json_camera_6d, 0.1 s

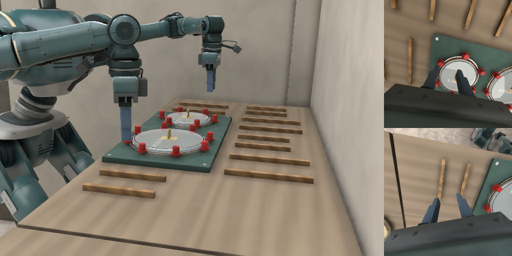R -139 7 849, -3 96 27, -18 -27 94, 40. L 66 -141 1400, -2 96 27, -20 26 -94, 40. Base. Camera 372, 3 -96 -27
{"right": {"position": [-0.139, 0.007, 0.849], "rotation": [-0.983, 0.025, -0.184, -0.184, -0.274, 0.944], "gripper": 0.040}, "left": {"position": [0.066, -0.141, 1.400], "rotation": [0.980, 0.072, -0.185, -0.198, 0.261, -0.945], "gripper": 0.040}, "base": [0.000, 0.000, 0.000]}

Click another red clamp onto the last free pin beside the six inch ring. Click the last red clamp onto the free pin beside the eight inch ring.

{"done": true}
